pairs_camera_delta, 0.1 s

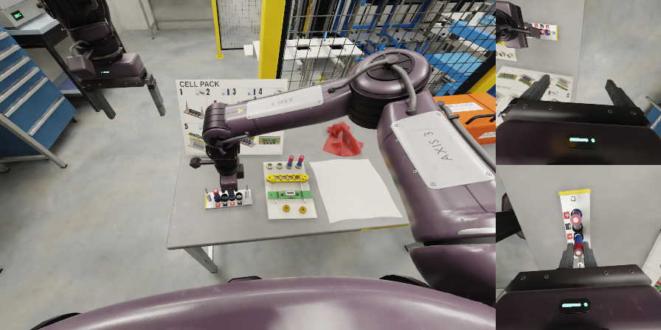R -57 79 620, 0 60 80, -11 -79 60, 17. L -271 -131 448, 0 60 80, -100 8 -6, 110. Base. Head -6 53. Camera 623, 0 -60 -80

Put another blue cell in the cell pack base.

R: position x=+0 y=+5 z=+6 rotation rx=+0.1 ry=-0.1 rz=+0.1 grip=-17 | L: position x=+0 y=+0 z=+0 rotation rx=+0.1 ry=+0.0 rz=+0.0 | base forward=+0 left=+0 turn_left=+0.0
